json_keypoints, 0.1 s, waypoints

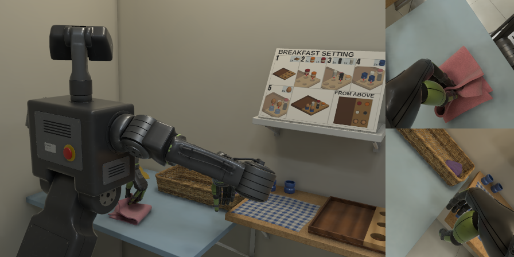R 422 -253 123, 1 1 -100, 96 28 1, 45, tips 15 17 124, 21 76 125, 4 77 125, -12 77 122, -27 79 109. L 366 136 53, -18 31 -93, -10 94 33, 0, tips 15 -36 126, 22 -52 126, 2 -50 125, -13 -47 122, -27 -49 109. Base. Camera -708 -872 707, 81 53 -23, 55 -83 2
{"right": {"points": [421.0, -254.0, 243.0, 390.9, -261.8, 122.7, 452.9, -243.9, 123.3], "thumb": [14.9, 17.3, 124.2], "index": [20.7, 76.4, 125.2], "middle": [3.7, 77.2, 125.3], "ring": [-12.1, 77.3, 121.9], "little": [-27.3, 79.2, 109.5]}, "left": {"points": [387.3, 98.2, 165.0, 364.7, 145.3, 56.5, 366.7, 126.3, 49.7], "thumb": [15.4, -35.8, 125.9], "index": [21.8, -51.9, 126.2], "middle": [2.3, -50.2, 125.0], "ring": [-12.9, -47.4, 121.9], "little": [-27.1, -48.7, 109.0]}, "base": [0.0, 0.0, 0.000]}

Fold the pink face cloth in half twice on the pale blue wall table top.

{"right": {"points": [421.0, -253.4, 243.2, 391.4, -261.3, 122.9, 452.6, -243.6, 123.5], "thumb": [14.9, 17.0, 124.2], "middle": [3.8, 76.2, 125.3], "ring": [-12.0, 76.4, 121.9], "little": [-27.3, 79.4, 109.5]}, "left": {"points": [398.5, 101.0, 165.4, 375.8, 146.6, 56.3, 377.8, 127.7, 49.8], "thumb": [19.6, -77.1, 105.1], "index": [19.2, -30.5, 115.9], "middle": [4.6, -41.0, 120.2], "ring": [-12.9, -47.6, 121.8], "little": [-27.5, -49.6, 109.0]}, "base": [-0.2, 0.1, 0.000]}
